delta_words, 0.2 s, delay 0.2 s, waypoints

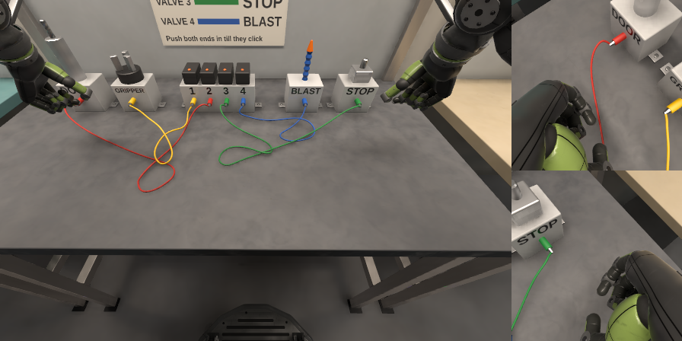R 298 261 425, -44 89 14, 83 34 45, 12, tips 17 27 107, 18 67 108, 7 43 74, -10 40 66, -22 39 59. L -403 274 447, 46 85 24, 89 -43 -17, 13, tips 17 -27 107, 17 -67 108, 6 -44 74, -10 -40 66, -21 -39 59. Base. Head 0 49. Camera 392, 0 76 65, 100 0 0

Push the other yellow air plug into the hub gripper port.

done
